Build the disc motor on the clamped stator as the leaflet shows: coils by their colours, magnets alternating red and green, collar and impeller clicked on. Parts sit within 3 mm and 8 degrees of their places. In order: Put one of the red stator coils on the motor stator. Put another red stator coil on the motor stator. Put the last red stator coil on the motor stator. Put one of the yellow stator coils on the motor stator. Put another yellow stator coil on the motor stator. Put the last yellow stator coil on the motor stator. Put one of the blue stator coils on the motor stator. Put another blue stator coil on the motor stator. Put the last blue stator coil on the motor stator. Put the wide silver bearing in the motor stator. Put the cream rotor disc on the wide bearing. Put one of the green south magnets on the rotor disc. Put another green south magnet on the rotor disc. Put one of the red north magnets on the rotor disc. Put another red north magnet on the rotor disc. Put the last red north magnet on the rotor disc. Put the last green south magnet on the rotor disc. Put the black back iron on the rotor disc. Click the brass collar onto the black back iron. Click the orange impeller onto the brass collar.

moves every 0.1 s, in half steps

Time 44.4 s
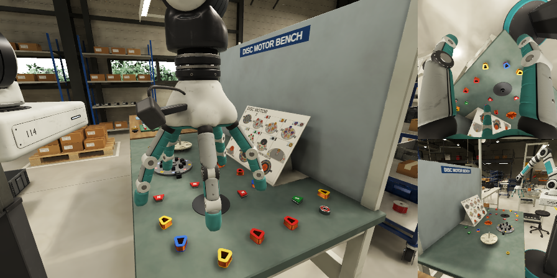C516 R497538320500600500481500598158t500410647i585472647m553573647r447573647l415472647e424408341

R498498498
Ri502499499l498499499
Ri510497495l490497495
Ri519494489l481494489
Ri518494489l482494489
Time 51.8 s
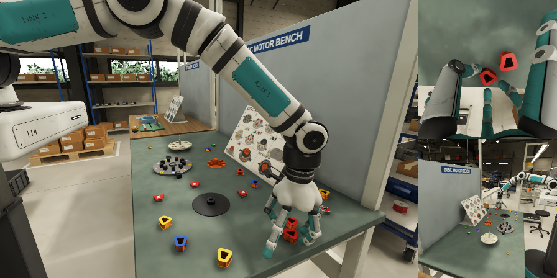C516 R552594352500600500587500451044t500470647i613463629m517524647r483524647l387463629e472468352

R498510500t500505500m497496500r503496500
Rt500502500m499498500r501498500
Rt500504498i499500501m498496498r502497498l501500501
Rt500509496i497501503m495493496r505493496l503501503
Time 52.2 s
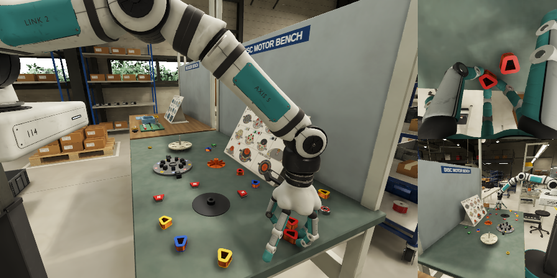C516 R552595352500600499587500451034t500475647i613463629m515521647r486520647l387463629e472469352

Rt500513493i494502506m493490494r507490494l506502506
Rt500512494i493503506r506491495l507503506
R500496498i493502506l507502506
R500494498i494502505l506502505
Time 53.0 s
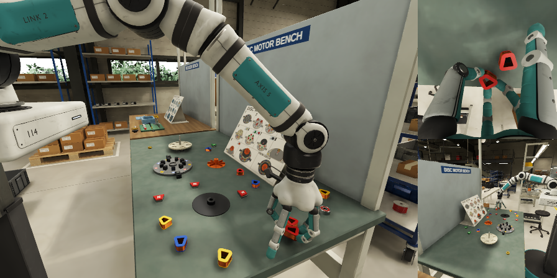C516 R553592352500600499587500451031t500477646i600467640m514520646r486519646l400467640e472466352

R484464515
R468468538500502500500
R450472562500504500500
R434476583
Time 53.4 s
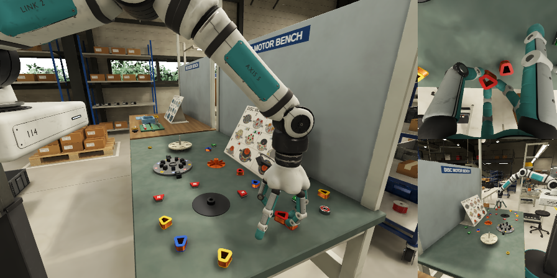C516 R546585360500600499586499450031t500477646i600468640m514520646r486519646l400468640e468456356

R421482593500502502500
R418486598500504502500
R418488598
R418492598502502500500
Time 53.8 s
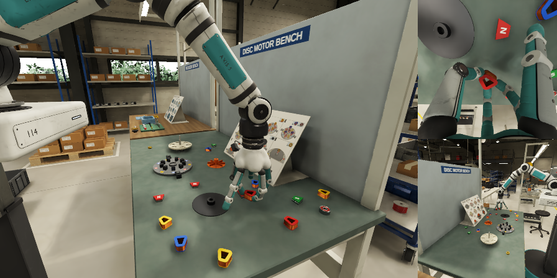C516 R529582382500600499585499448031t500477646i600468640m514520646r486519646l400468640e461444368

R418494596
R416496596500502502500
R416496596500502502500
R416498596502502502500
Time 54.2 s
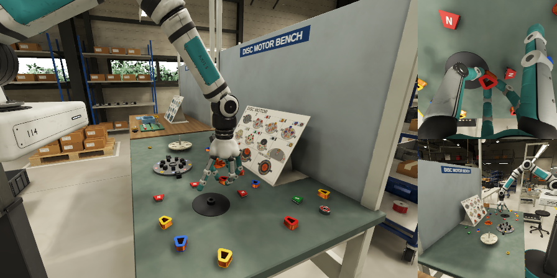C516 R511582404500600499584499446031t500477646i600468640m514520646r486519646l400468640e453438380

R417498594502504500500
R415500594
R416500596502502502500
R415502594502504502500
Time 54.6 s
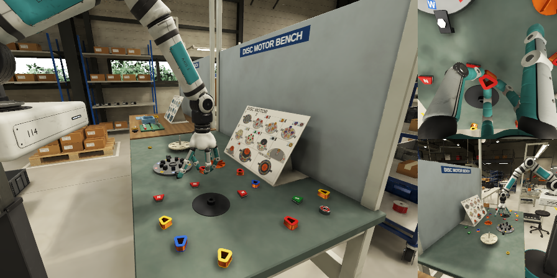C516 R493582426500600499583500445031t500477646i600468640m514520646r486519646l400468640e445436392

R417504594
R419504592500504500500
R422504587500504500500
R434506573502504502500
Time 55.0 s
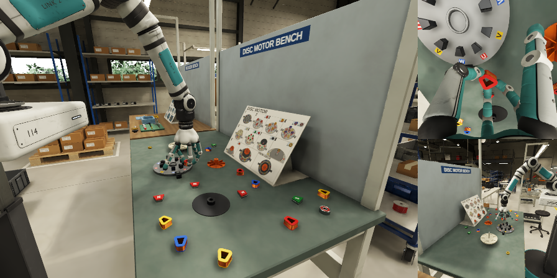C516 R475583446500600499581499442031t500477646i600468640m514520646r486519646l400468640e435437404

R449510556502506502500
R468512534
R483510517502504500500
R493504505
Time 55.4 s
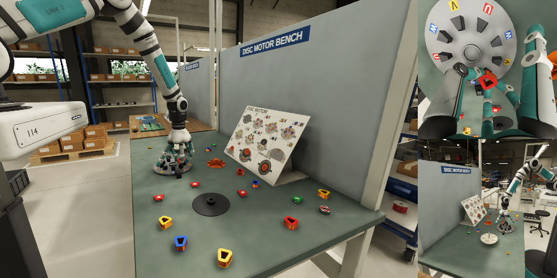C516 R468586456500600499579500439031t500477646i600468640m514520646r486519646l400468640e432439410

hold
Rm495490495r506492496
hold
hold
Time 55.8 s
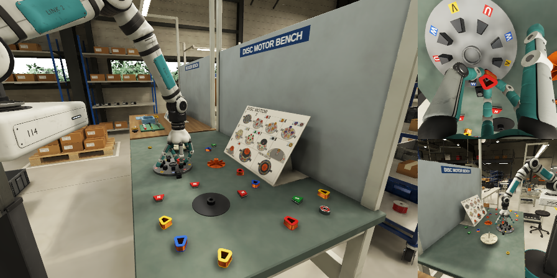C516 R467586456500600500579500439031t500477646i600468640m514519646r487519646l400468640e431439410

hold
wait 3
R499498496
R499502494
R499504494500498500500
